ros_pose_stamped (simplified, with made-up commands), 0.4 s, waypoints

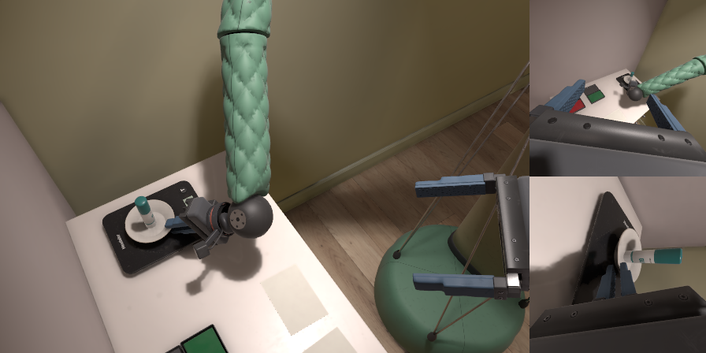R 870 -330 43, 60 -60 -53, 37 -38 85, 10. L 672 73 440, 66 -64 -39, -70 -71 0, 110. Camera 951 182 858, -32 -51 -80, -85 52 0
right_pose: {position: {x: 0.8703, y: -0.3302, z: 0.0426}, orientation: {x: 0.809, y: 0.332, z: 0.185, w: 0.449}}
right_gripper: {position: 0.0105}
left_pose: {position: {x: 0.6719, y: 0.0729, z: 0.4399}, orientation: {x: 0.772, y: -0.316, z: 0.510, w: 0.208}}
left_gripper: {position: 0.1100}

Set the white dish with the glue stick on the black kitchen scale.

right_pose: {position: {x: 0.8700, y: -0.3300, z: 0.0392}, orientation: {x: 0.810, y: 0.329, z: 0.183, w: 0.450}}
right_gripper: {position: 0.0000}
left_pose: {position: {x: 0.6718, y: 0.0730, z: 0.4399}, orientation: {x: 0.772, y: -0.316, z: 0.511, w: 0.208}}
